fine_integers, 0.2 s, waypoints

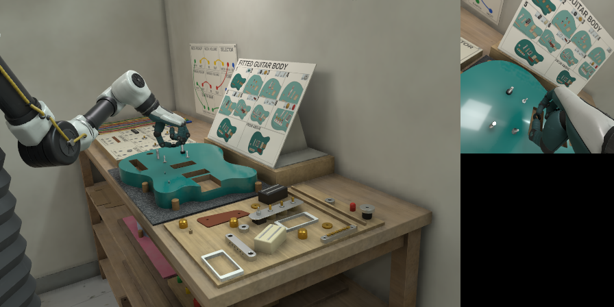R 524 -356 935, 0 1 -100, 50 -87 0, 4, tips 18 33 106, 18 59 108, 7 45 65, -10 43 57, -22 42 52. Base. Camera -585 -780 1272, 93 22 -30, 20 -98 -7
52392,-35598,93455,-30297,-8067,-72,364,1769,3324,10622,1821,5898,10776,668,4477,6489,-998,4254,5712,-2159,4151,5202,0,0,0

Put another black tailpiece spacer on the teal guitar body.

54978,-31077,93068,-30809,-6358,18,0,1786,3701,10414,1876,5494,10574,669,4428,6521,-1008,4278,5699,-2104,4087,5255,13,20,0
